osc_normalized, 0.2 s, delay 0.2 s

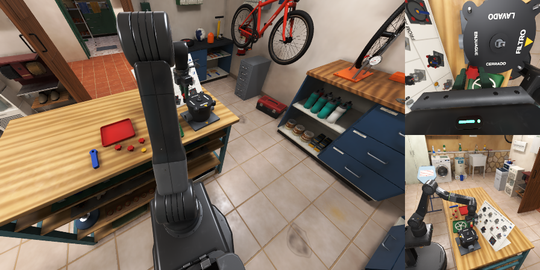R 593 -184 161, 0 0 -100, -96 -28 0, 30. Base. Camera -94 -29 586, 62 -24 -74, -36 -93 0

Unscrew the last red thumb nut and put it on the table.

[0.000, 0.000, 0.000, 0.001, 0.000, 0.362, 0.24, 0.000, 0.000, 0.000]
